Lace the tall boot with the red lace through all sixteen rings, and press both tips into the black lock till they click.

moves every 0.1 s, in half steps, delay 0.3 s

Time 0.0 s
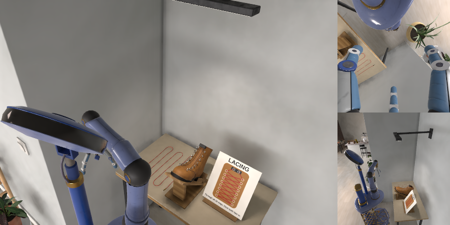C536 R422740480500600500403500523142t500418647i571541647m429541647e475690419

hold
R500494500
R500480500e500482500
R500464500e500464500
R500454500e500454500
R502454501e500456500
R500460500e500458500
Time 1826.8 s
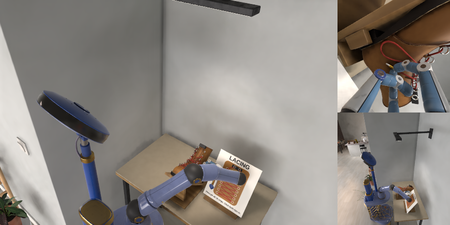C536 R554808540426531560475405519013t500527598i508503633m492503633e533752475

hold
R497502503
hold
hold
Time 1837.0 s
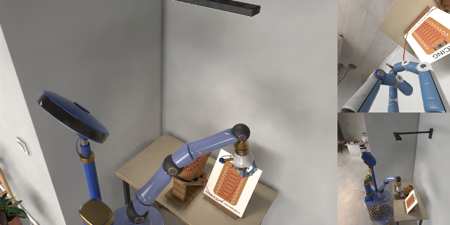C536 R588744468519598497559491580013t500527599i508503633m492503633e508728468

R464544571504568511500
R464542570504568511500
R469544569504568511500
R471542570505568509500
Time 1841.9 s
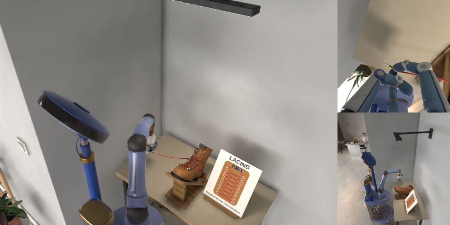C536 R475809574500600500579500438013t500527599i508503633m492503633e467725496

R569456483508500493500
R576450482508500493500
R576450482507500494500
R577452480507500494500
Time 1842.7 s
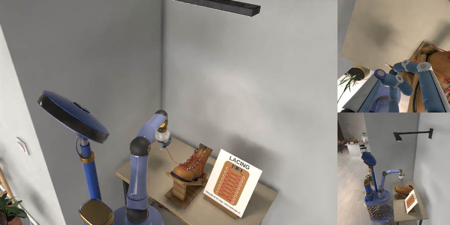C536 R501792567507599509579500438013t500527599i508503633m493503632e472721484

R578494463518500484500
R577512456521500483500
R571522453521500483500
R565520453514500489500
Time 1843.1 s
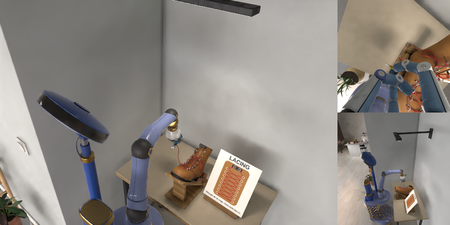C536 R518785562514597518579500438013t500527599i508503633m493503632e473719477

R557512456505500494500
R553510460
R549506465501500498500
R547498477507502494500
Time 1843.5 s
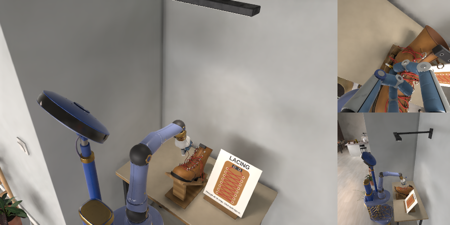C536 R533789552522593530579501438013t500527599i508503633m493503632e473718469

R542490495514502489500
R534488507522500481500
R525490513526500477500
R513498515520502480500
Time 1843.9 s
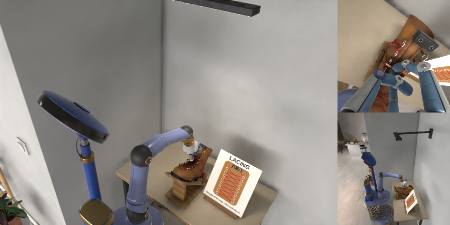C536 R545789547527590534578500438013t500527599i508503633m493503632e474718467

R505508513512502488500
hold
hold
hold
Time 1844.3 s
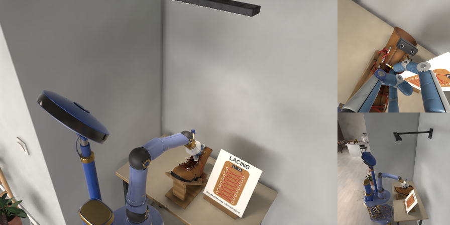C536 R549788550538580546578498437013t500527599i508503633m493503632e472717464

hold
R499502502
R497502503
R494502504
R493502506
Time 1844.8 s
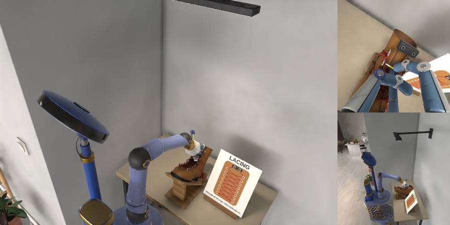C536 R549789550539580546578498437013t500527599i508503633m493503632e472717464

R495502506
R495502506
R496500505
R497500503
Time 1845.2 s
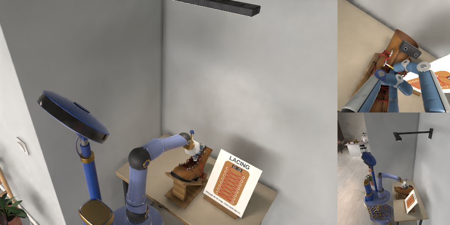C536 R548789551539580546578498437013t500527599i508503633m493503632e472717464

R498500504
R496502505
R496502505
R496502505
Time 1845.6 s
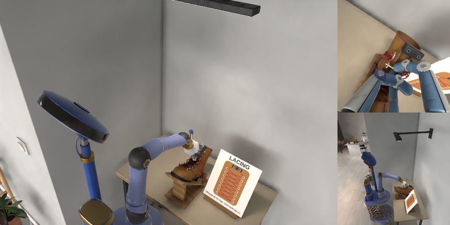C536 R547789552539580546578498437013t500527599i508503633m493503632e472717464

R495502506
R495502506
R496500505
R495496502
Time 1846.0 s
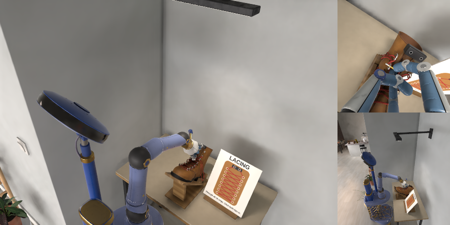C536 R546790553539580546578498437013t500527599i508503633m493503633e472717465

hold
R496496500
hold
hold
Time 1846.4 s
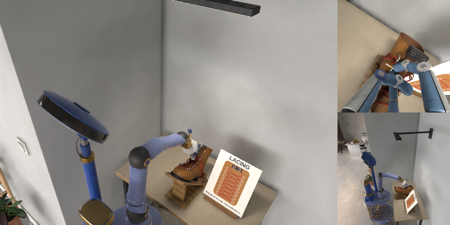C536 R545790554539580546578498437013t500527599i509503633m493503633e472717465

R497498501
hold
Rt500491516i497500499m501499500
Rt500464533i502503499m496502500
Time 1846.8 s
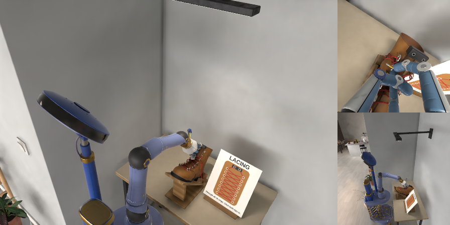C536 R545789554539580546578499437014t500527599i509503633m493504633e472717464

Rt500459531i506506499m491505499
Rt500468518i507506498m491505498
Ri504504499m494503498
Rt500491503i502501500m499501500
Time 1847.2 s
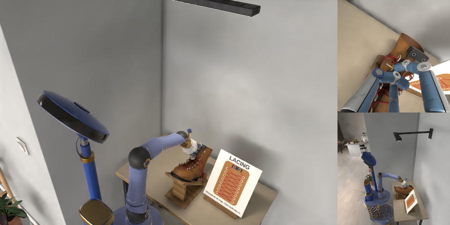C536 R544789554539580546578499437004t500509621i509505633m491505633e472717464

Rt500496501i500499501
Rt500498501
hold
R499498497
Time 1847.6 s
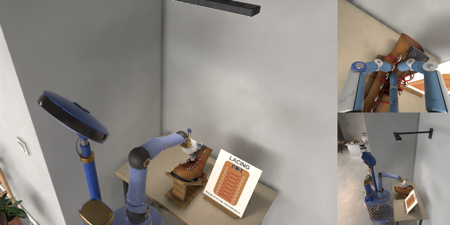C536 R544789554539580546578498437019t500484632i515509632m484509632e472717464

R497494497
R495490496
R496488494
R493484490
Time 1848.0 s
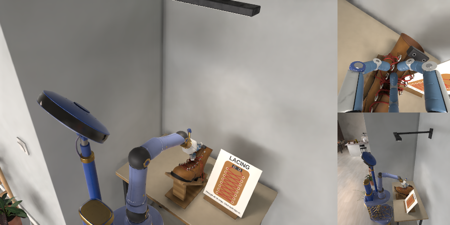C536 R544789554539580546578498437018t500483633i515508633m485509632e471717464

R492482490
R491484491
R494486493
hold
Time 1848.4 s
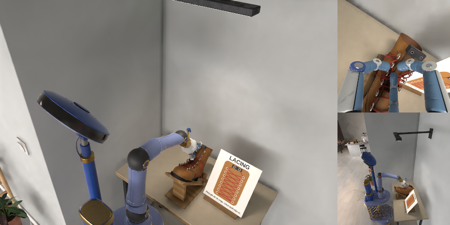C536 R543786552539580546578498437018t500483633i515508633m485509632e470717461

hold
R500500500
hold
hold
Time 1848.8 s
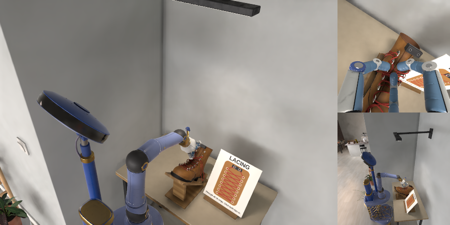C536 R542784551539580546578498437018t500483633i515508633m485509632e470717459

hold
hold
hold
hold
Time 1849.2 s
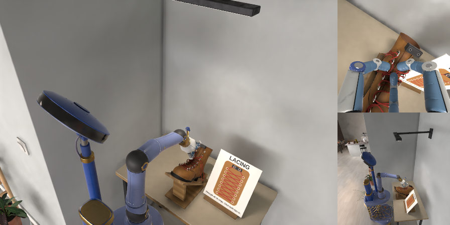C536 R542784551539580546578498437018t500483633i515508633m485509632e470717459

hold
hold
hold
hold
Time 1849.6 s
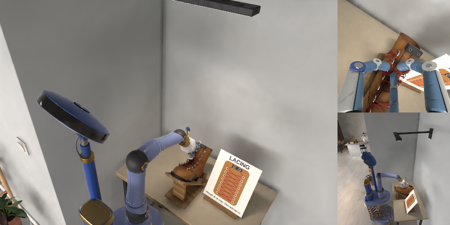C536 R542784551539580546578498437018t500483633i515508633m485509632e470717459

hold
hold
hold
hold
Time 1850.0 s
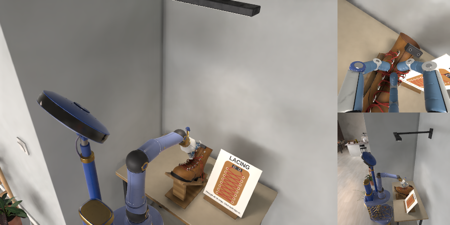C536 R542784551539580546578498437018t500483633i515508633m485509632e470717459

hold
hold
hold
hold
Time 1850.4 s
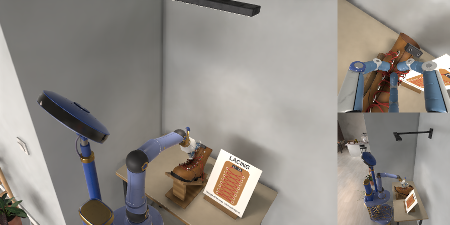C536 R542784551539580546578498437018t500483633i515508633m485509632e470717459

hold
hold
hold
hold
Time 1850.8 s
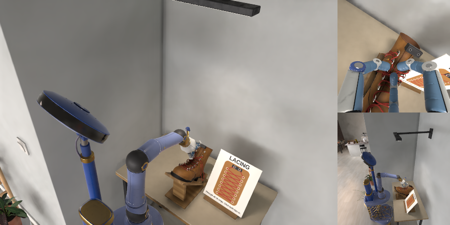C536 R542784551539580546578498437018t500483633i515508633m485509632e470717459

hold
hold
hold
hold
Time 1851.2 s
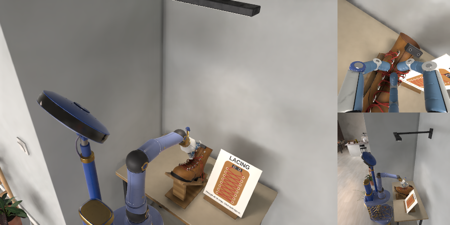C536 R542784551539580546578498437018t500483633i515508633m485509632e470717459

hold
hold
hold
hold
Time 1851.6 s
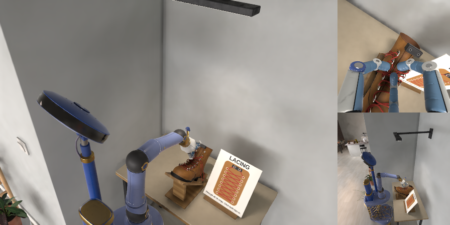C536 R542784551539580546578498437018t500483633i515508633m485509632e470717459

hold
hold
hold
hold
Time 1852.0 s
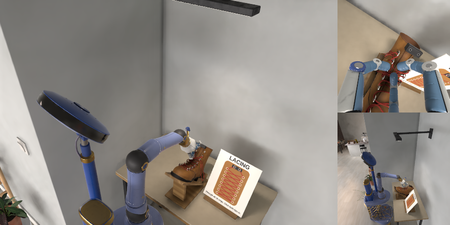C536 R542784551539580546578498437018t500483633i515508633m485509632e470717459

hold
hold
hold
hold
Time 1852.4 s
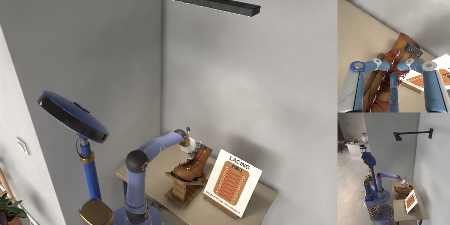C536 R542784551539580546578498437018t500483633i515508633m485509632e470717459

R495500506481502494500t500503500i498499500m501499501
R487502514462506487500t500501499i499499499m501499500
R482502525443510481500t500504498i495497497m504497498
R481502529430514475500t500503500i497499500m503498500
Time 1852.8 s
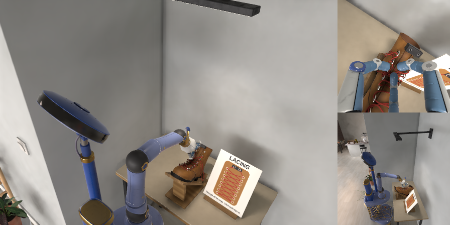C536 R542784551539580545578497437018t500483633i515508633m485509632e470717461

R482504529424516470500t500503499i496498498m504498498
R485512528423516467500t500500501i500500502m501500501
R489530526428522461500t500501499i498499499m503499499e490568658
R493550525434526453500t500504498i495497497m505497497
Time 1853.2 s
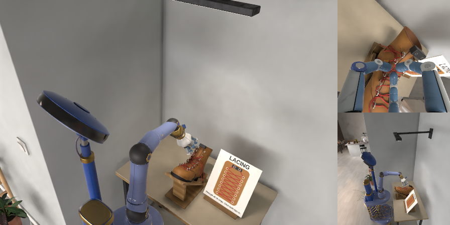C536 R538785555553585505570460441011t500487632i511507632m488507632e474720482

R496560523435526449500t500500501i501500501m500500501
R503562519440526449500t500499501
R503552512454520460500
R501538507467514472500
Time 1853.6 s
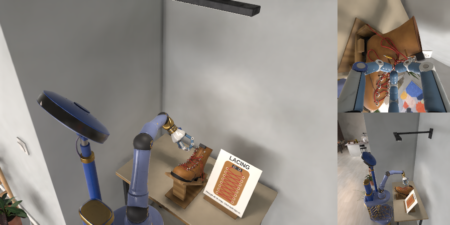C536 R537791558570557457544418463004t500489631i508505630m492505630e471738514

R499518502483506484500
R499506502494502493500
hold
hold
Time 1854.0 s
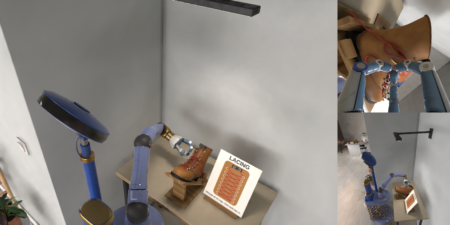C536 R538800560572523435518403486009t500487632i511506633m489506633e470755530

hold
hold
Rt500504504
Rt500504503
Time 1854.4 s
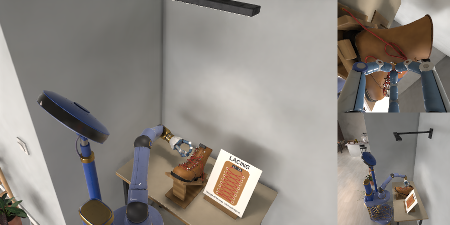C536 R537800560572521434517402487009t500487632i511506633m489506633e470756530

Rt500510495
Rt500510495
Rt500510494
Rt500509494
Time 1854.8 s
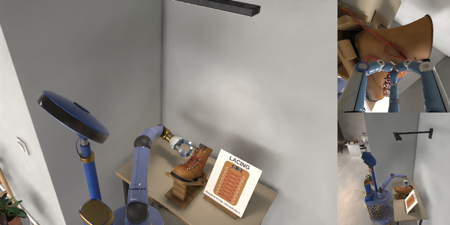C536 R537800560572521434517402487007t500491635i511506633m489506633e470756530

Rt500509494
Rt500509494
Rt500509493
Rt500509493
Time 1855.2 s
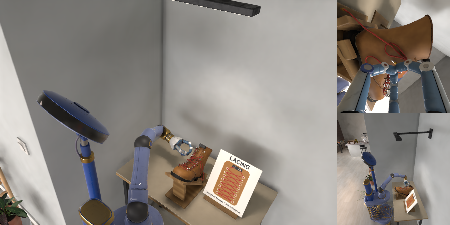C536 R537800560572521434517402487003t500501629i512507633m489508633e470756530

Rt500508493
Rt500508492i499500499
Rt500508492
Rt500507492
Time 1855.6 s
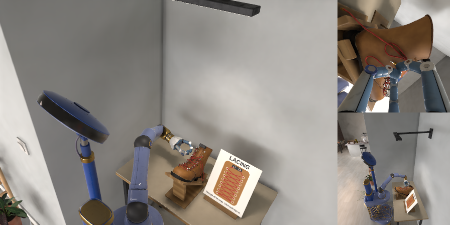C536 R537800560572521434517402487009t500511622i512507633m488507633e470756530

Rt500507491
Rt500507491
Rt500506491
Rt500504493
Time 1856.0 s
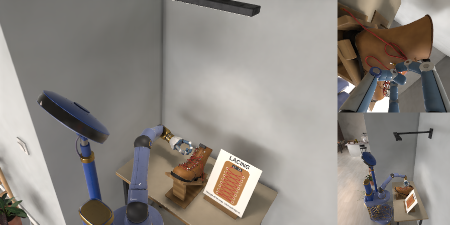C536 R537800560572521434517402487015t500520613i511507633m489507633e470756530

Rt500502495
Rt500501496
Rt500501498
Rt500501500
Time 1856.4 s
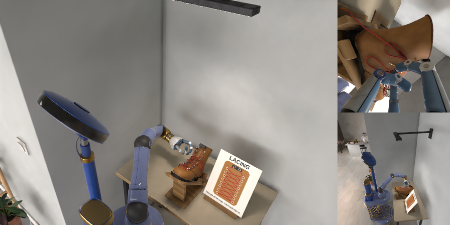C536 R537800560572521434517402487019t500527602i511507632m489507633e470756530

hold
Rt500499499
Rt500499499
hold
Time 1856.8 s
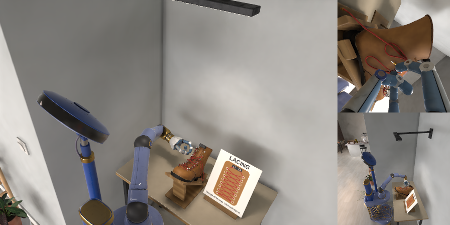C536 R537800560572521434517402487020t500528600i511507632m489507633e470756530

Rt500499498
Rt500500499
hold
hold
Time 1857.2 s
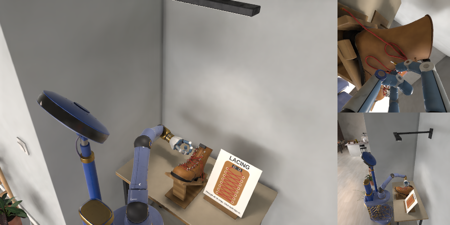C536 R537800560572521434517402487019t500527599i511507632m489507633e470756530

Rt500500501
Rt500500502
hold
Rt500500498
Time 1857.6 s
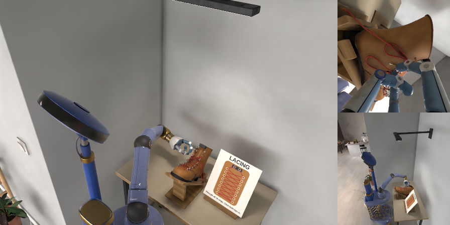C536 R537800560572521434517402487019t500527598i511507632m489507633e470756530

Rt500499498
hold
Rt500500499
hold
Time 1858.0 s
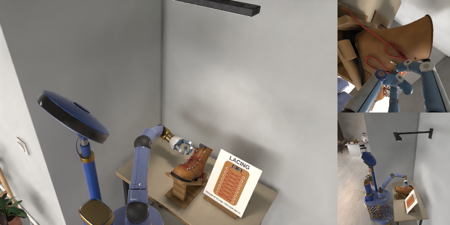C536 R537800560572521434517402487019t500527599i511507632m489507633e470756530

Rt500501500
Rt500500501
Rt500500502
Rt500500502
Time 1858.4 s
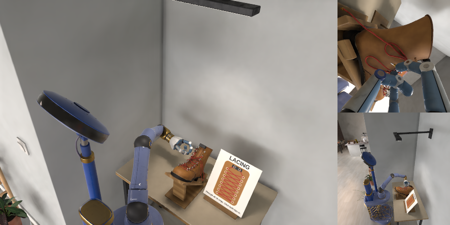C536 R537800560572521434517402487019t500527597i511507632m489507633e470756530

hold
Rt500500498
Rt500499498
hold
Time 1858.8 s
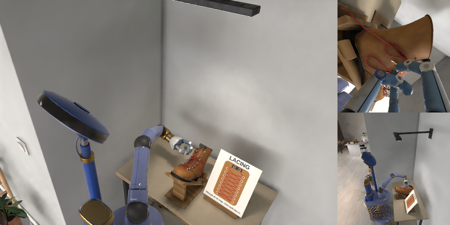C536 R537800560572521434517402487019t500527600i511507632m489507633e470756530

hold
hold
Rt500501500
Rt500501501
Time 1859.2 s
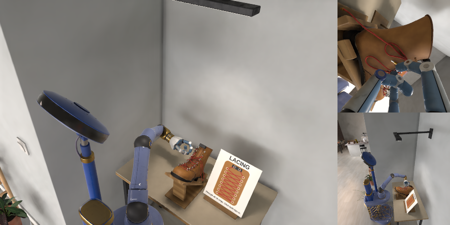C536 R537800560572521434517402487019t500526598i511507632m489507633e470756530

hold
Rt500501502
hold
Rt500499498
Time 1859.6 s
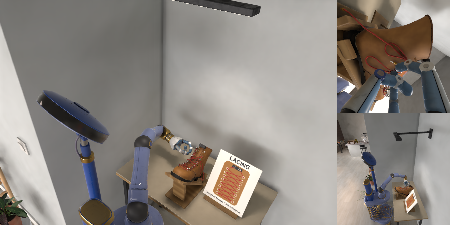C536 R537800560572521434517402487019t500527598i511507632m489507633e470756530

Rt500499499
Rt500499499
Rt500500499
Rt500500499
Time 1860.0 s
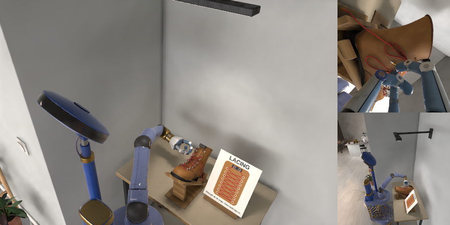C536 R537800560572521434517402487019t500527598i511507632m489507633e470756530

Rt500501500
Rt500500501
Rt500500502
Rt500500502
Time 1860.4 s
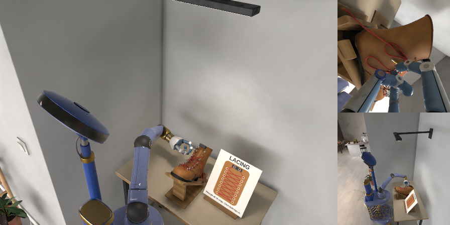C536 R537800560572521434517402487019t500527597i511507632m489507633e470756530

hold
Rt500500498
Rt500499498
hold
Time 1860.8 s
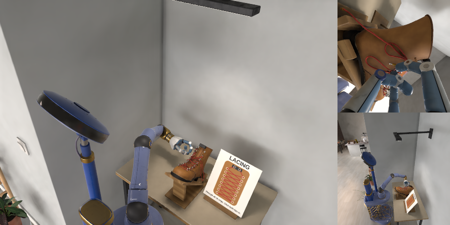C536 R537800560572521434517402487019t500527600i511507632m489507633e470756530

Rt500500499
hold
Rt500501500
Rt500500501
